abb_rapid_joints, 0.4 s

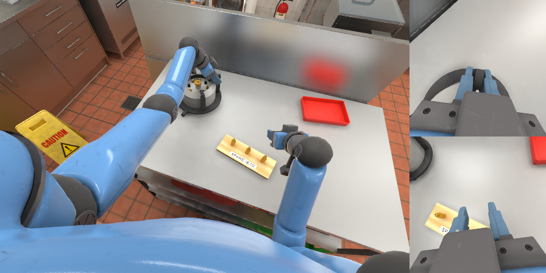R joints -4 -2 143 5 -99 -5, 482 -168 1057, 67 14 -73, 20 -98 0, 38. L joints -1 56 40 31 -81 -64, 775 95 1002, 24 -51 -83, -90 -44 0, 20. Torso joints 696. Base. Camera 96 14 1606, 50 11 -86, 21 -98 0
T_ROB_R: MoveAbsJ [-4.0,-1.8,142.9,5.2,-98.5,-4.6], vmax, fine, tool0;
T_ROB_R: g_MoveTo 38.1;
T_ROB_L: MoveAbsJ [-0.6,56.0,40.2,30.9,-80.9,-64.2], vmax, fine, tool0;
T_ROB_L: g_MoveTo 19.7;
Set_torso [696.1];
Set_base [0.0,0.0,0.0];

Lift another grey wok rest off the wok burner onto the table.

T_ROB_R: MoveAbsJ [-6.9,0.8,140.8,3.6,-100.5,-3.2], vmax, fine, tool0;
T_ROB_L: MoveAbsJ [-0.6,56.3,45.3,30.5,-85.3,-61.5], vmax, fine, tool0;
T_ROB_L: g_MoveTo 10.7;
Set_base [0.1,0.2,0.0];
